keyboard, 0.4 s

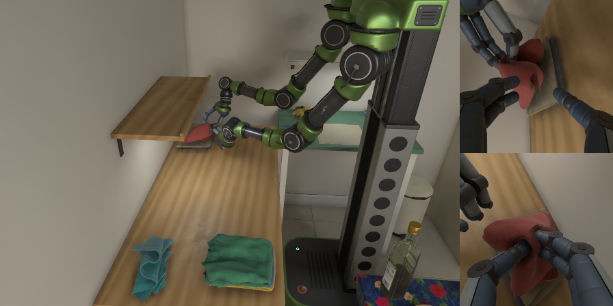R -128 772 1616, -71 61 -36, -70 -55 45, 2, tips 0 -13 144, 12 6 146, -12 6 146. L -82 807 1530, -50 32 80, 34 93 -16, 44, tips 0 31 146, 12 -30 147, -12 -30 146. Base. Camera 891, 0 51 86, 100 1 0

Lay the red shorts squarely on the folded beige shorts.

R> x2 L> a5 f1 w9
